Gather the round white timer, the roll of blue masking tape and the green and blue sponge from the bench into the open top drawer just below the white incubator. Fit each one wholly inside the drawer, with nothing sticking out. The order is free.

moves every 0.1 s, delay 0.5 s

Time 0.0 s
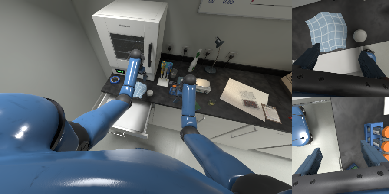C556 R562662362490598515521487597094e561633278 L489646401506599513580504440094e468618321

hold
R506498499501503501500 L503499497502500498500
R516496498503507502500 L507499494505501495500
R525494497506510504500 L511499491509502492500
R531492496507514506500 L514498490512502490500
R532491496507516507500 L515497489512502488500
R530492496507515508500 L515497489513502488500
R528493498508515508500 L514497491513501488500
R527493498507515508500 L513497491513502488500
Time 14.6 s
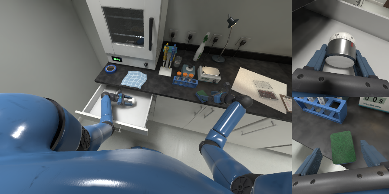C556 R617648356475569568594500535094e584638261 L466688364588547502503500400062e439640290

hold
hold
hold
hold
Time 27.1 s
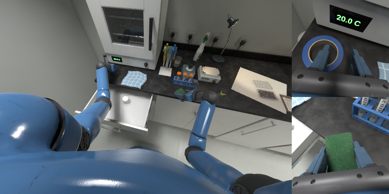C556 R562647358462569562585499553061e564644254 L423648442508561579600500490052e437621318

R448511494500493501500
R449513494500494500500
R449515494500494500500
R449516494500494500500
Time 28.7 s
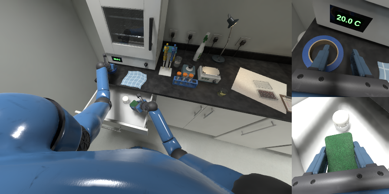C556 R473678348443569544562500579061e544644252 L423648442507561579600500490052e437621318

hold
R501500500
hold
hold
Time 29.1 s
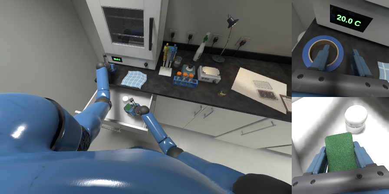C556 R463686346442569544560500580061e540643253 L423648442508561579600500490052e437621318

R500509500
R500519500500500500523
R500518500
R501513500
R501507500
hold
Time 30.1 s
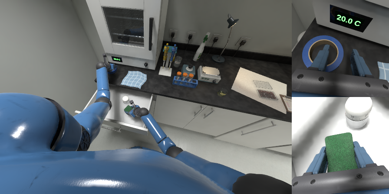C556 R463694346442569544560500580068e540643254 L423648442508561579600500490052e437621318

R501489500500501500500 L500507504
R503476500 L500515507
R507466501500502501500 L501519508
R511459503501502501500 L501519508500500500460
R514457504501502501500 L501514507
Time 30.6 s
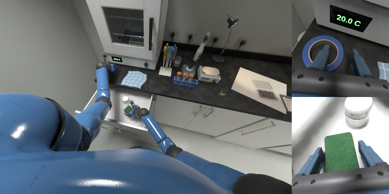C556 R463694346442569544560500580084e540643254 L423648442508561579600500490052e437621318

R516457505501503501500 L501509504
R516458505501503501500 L500504502
R514461504500502501500
R510470502500502500500
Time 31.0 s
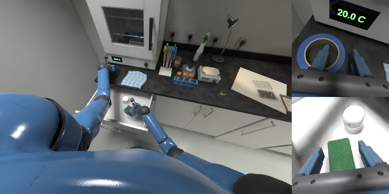C556 R466680347443568546562500578084e542644252 L423656445508561579600500490052e437618321

R506480501
R502490500
R501497500 L500500499
hold
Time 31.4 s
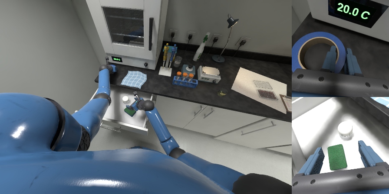C556 R473661349444567549566500576084e543644253 L423659447508561579600500490023e436616323

hold
L501490495
L501479487
L500473474500499500500
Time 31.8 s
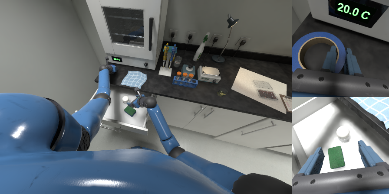C556 R475656349444567549566500575084e543643254 L423659447508561579600500490023e436617322

L499475461500498500500
L497480453
L496487450500499500500
L495493449500498500500
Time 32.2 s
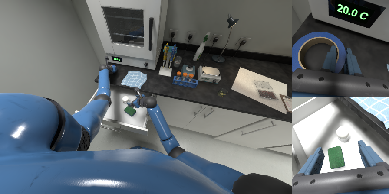C556 R475656349444567549566500575084e543643253 L424655444508561579600500490023e437620319

L495497449
L495500449500499500500
L495503449500498500500
L495509449500498500500
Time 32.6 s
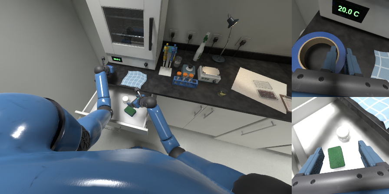C556 R475656349444567549566500575084e543643254 L422646424506561579600500493023e439633304

L495516451500498500500
L497526458
L499535467500499500500
L501543478500498500500
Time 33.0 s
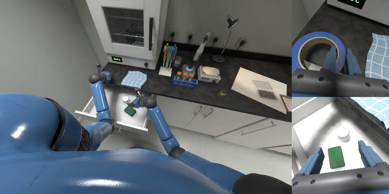C556 R475656349444567549566500575084e543643253 L421646404504561579600500495023e441640290

L503548488
L503550497500499500500
L503548503500498501500
L504537505
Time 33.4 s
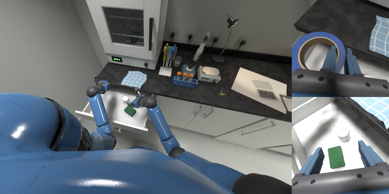C556 R475656349444567549566500575084e543643254 L419657383501561579600500498023e447647267

L503525504
L501512502
hold
hold
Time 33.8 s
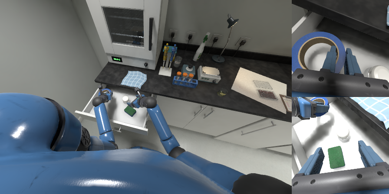C556 R475656349444567549566500575084e543643254 L420679381499561579600500501023e450648260

hold
hold
hold
L500498500
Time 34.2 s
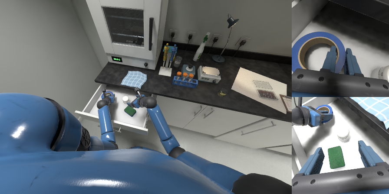C556 R475656349444567549566500575084e543643254 L421686382499561579600500501023e450648261

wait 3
L501509500
L501519500500500500525
L500519499
L499514499
L500507499
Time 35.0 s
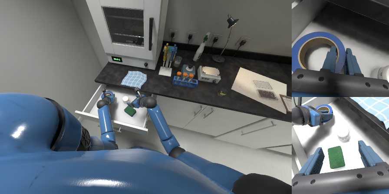C556 R475656349444567549566500575084e543643254 L421685382499561579600500501023e450648261

hold
hold
hold
L500500500
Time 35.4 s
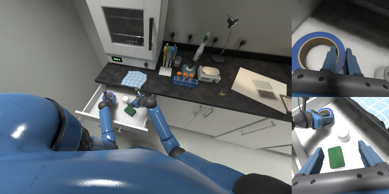C556 R475656349444567549566500575084e543643253 L421692382499561579600500501023e450648261

hold
hold
hold
L500489497
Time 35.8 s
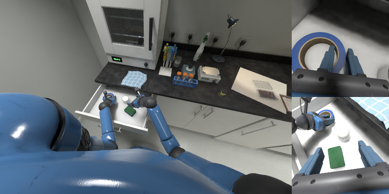C556 R475656349444567550566500575084e543643254 L421693382499561579600500501037e450648261

L500478493499500500500
L500468490
L500460488499500500500
L500457487
L500457487499500500500
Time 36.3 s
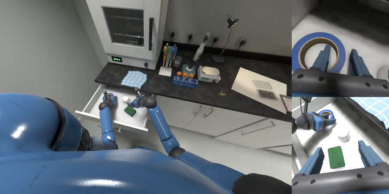C556 R475656349444567549566500575084e543643254 L421693382499561579600500501048e450648261

L501459487498500499500
L500462488
L500471492
L500481495
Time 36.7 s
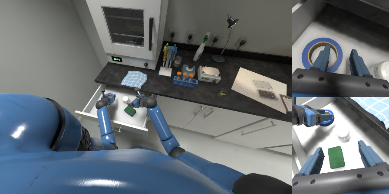C556 R475656349444567549566500575084e543643254 L421677377499562578600500501048e451648257

L500490497
hold
hold
hold
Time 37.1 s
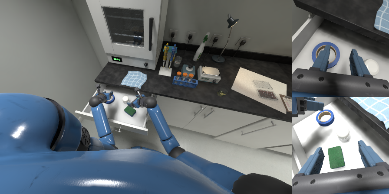C556 R475656349444567549566500575084e543643254 L421660372499564577600500501048e451648257

hold
hold
hold
hold
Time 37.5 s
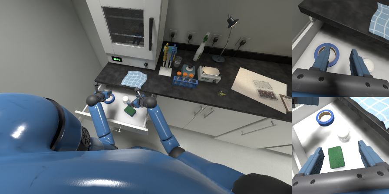C556 R475656349444567549566500575084e543643254 L421656370499564577600500501048e451648257

hold
hold
hold
hold
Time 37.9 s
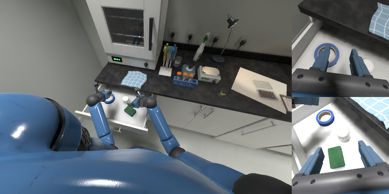C556 R475656349444567550566500575084e543643254 L421656370499564577600500501048e451648257

hold
hold
hold
hold
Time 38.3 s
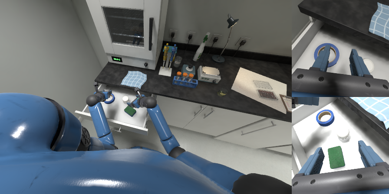C556 R475656349444567550566500575084e543643254 L421656370499564577600500501048e451648257

done
